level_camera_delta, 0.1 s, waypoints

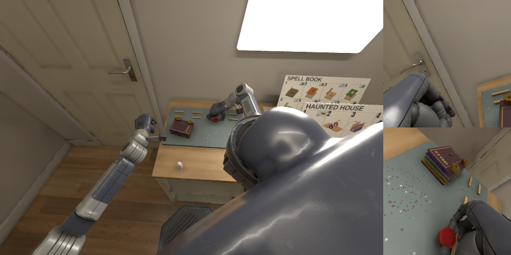R 147 603 528, 0 100 0, -100 0 6, 15, tips 17 25 107, 18 67 108, 6 44 63, -10 42 57, -21 41 51. L -189 506 429, 12 79 61, 23 57 -79, 0, tips 21 -44 80, 18 -46 124, 6 -43 74, -10 -40 66, -22 -39 60. Base. Head -41 52. Camera 627, 0 79 62, 100 0 0

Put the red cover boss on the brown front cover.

R500476500500500500485t500503499i501495499m500500500r501500500l501499501 L500500500500500500501t501499501i500498500m500500500r500500500l500500501 B500500500 E504500
